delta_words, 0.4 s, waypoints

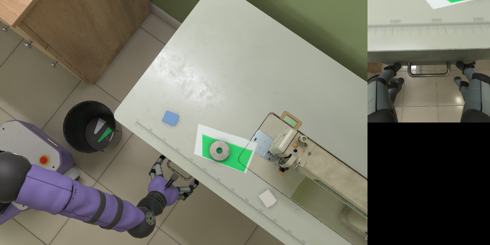R -21 1056 -23, 35 81 47, 81 0 -59, 112, tips 19 -64 147, 18 64 147, -18 64 147, -18 -64 147. Camera 1742, 0 99 13, 100 0 0

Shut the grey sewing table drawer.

R left 13 up 4 near 18 tipaway 0 close 1t500501500i500499500m500500500r500500500
